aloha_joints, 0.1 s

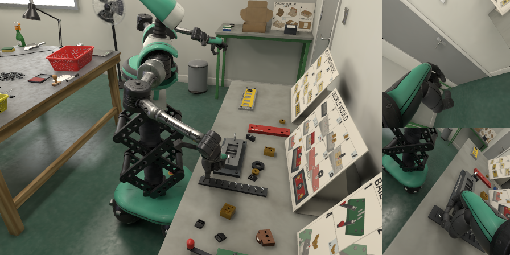R joints 97 111 -100 70 125 -92 -114, 218 -648 26, -1 -7 -100, 32 94 -7, 0, tips 18 40 106, 19 51 108, 7 44 67, -10 40 59, -21 40 54. L joints 79 117 -80 133 37 -34 51, 441 468 129, 37 24 -90, -92 -4 -39, 14, tips 17 -27 106, 17 -67 108, 6 -44 74, -10 -40 66, -21 -39 60. Torso joints 222. Base. Camera 92 -1482 731, 7 86 -51, 100 -8 -1
[1.386, 2.042, -1.396, 2.319, 0.654, -0.589, 0.897, 0.14, 0.017, -0.027, 0.106, 0.017, -0.067, 0.108, 0.006, -0.044, 0.074, -0.010, -0.040, 0.066, -0.021, -0.039, 0.060, 1.699, 1.933, -1.745, 1.227, 2.177, -1.614, -1.998, 0.00, 0.018, 0.040, 0.106, 0.019, 0.051, 0.108, 0.007, 0.044, 0.067, -0.010, 0.040, 0.059, -0.021, 0.040, 0.054, 0.222, 0.000, 0.000, 0.000]

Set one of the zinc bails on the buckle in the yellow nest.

[1.386, 2.042, -1.396, 2.319, 0.654, -0.589, 0.897, 0.14, 0.017, -0.027, 0.106, 0.017, -0.067, 0.108, 0.006, -0.044, 0.074, -0.010, -0.040, 0.066, -0.021, -0.039, 0.060, 1.698, 1.929, -1.732, 1.215, 2.174, -1.629, -1.998, 0.00, 0.019, 0.043, 0.104, 0.020, 0.048, 0.106, 0.007, 0.044, 0.066, -0.010, 0.041, 0.058, -0.021, 0.041, 0.053, 0.222, 0.000, 0.000, 0.000]
